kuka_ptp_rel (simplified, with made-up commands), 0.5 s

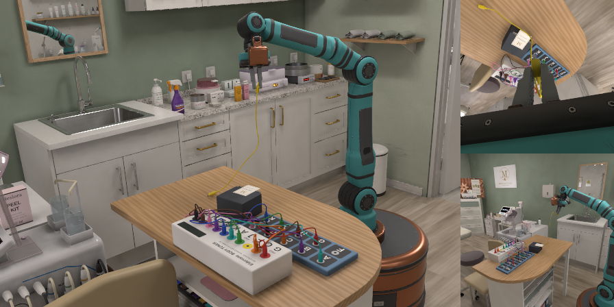R joints 21 -4 75 21 102 -69, 590 -120 421, 21 29 -93, -80 60 0, 12. Base. Camera 1858 1048 740, -65 -69 -32, -71 70 -6

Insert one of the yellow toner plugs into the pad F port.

PTP_REL {A1 -12.37, A2 -4.39, A3 5.24, A4 1.09, A5 -8.45, A6 12.93}
GRIP(0.0)
